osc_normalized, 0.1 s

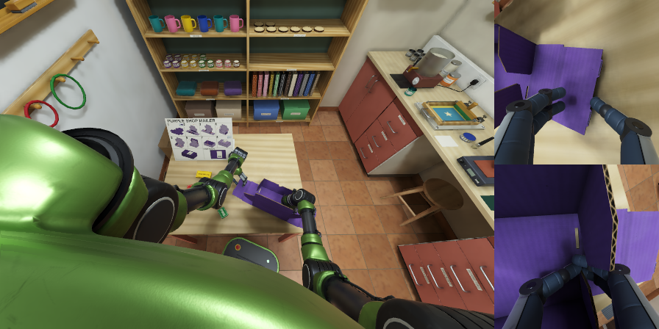R 435 -106 815, -2 -20 -98, -4 -98 20, 0, tips 0 -2 139, 12 2 142, -12 12 144. L 475 231 829, -27 -40 -87, -6 91 -40, 36, tips 0 29 146, 12 -24 147, -12 -24 147. Base. Camera 92 27 1812, 47 19 -86, 38 -93 0

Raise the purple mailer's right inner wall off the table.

[0.000, -0.003, 0.000, 0.002, -0.004, 0.003, 1.00, 0.000, 0.000, 0.000, 0.000, 0.000, 0.000, 0.000, 0.000, 0.000, -0.004, -0.016, 0.030, 0.080, -0.006, -0.020, 0.61, 0.000, -0.010, 0.004, 0.000, 0.000, 0.000, 0.000, 0.000, 0.000, 0.000, -0.001, -0.001]
